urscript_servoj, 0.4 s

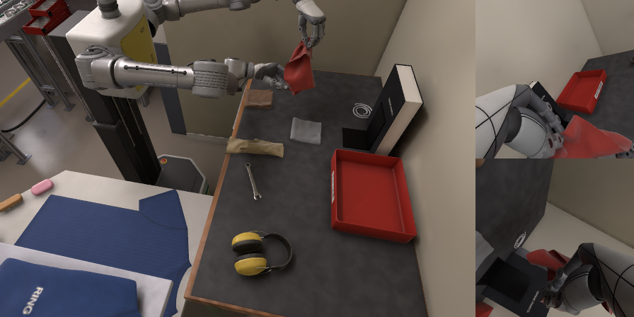R joints 95 26 -111 106 3 -86 44, 709 37 1135, 85 -50 -17, 51 86 0, 0, tips 17 44 136, 27 51 135, 7 54 137, -11 52 131. L joints 78 46 -42 91 75 -73 20, 762 107 1280, 8 -12 -99, -78 61 -14, 0, tips 18 -48 132, 24 -61 135, 6 -59 134, -11 -57 131. Torso joints 803. Base. Camera 689 -902 1820, -12 61 -78, 98 19 -1
servoj([1.6524, 0.4593, -1.9435, 1.8419, 0.0456, -1.4955, 0.7649]) # right
rq_move(255) # right
set_thumb([0.017, 0.044, 0.136]) # right
set_index([0.027, 0.051, 0.135]) # right
set_middle([0.007, 0.054, 0.137]) # right
set_ring([-0.011, 0.052, 0.131]) # right
servoj([1.3579, 0.8039, -0.7386, 1.5867, 1.3091, -1.2819, 0.3481]) # left
rq_move(255) # left
set_thumb([0.018, -0.048, 0.132]) # left
set_index([0.024, -0.061, 0.135]) # left
set_middle([0.006, -0.059, 0.134]) # left
set_ring([-0.011, -0.057, 0.131]) # left
set_torso([0.803])
set_base([0.000, 0.000, 0.0000])

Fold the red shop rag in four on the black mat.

servoj([1.6749, 0.5585, -1.8166, 1.9660, 0.2308, -1.4866, 0.7549]) # right
set_thumb([0.021, 0.071, 0.124]) # right
set_index([0.021, 0.038, 0.129]) # right
set_middle([0.006, 0.044, 0.132]) # right
servoj([1.3614, 0.7975, -0.7298, 1.5398, 1.3645, -1.2736, 0.1973]) # left
rq_move(254) # left
set_thumb([0.019, -0.062, 0.125]) # left
set_index([0.023, -0.050, 0.131]) # left
set_middle([0.006, -0.055, 0.132]) # left
set_torso([0.805])
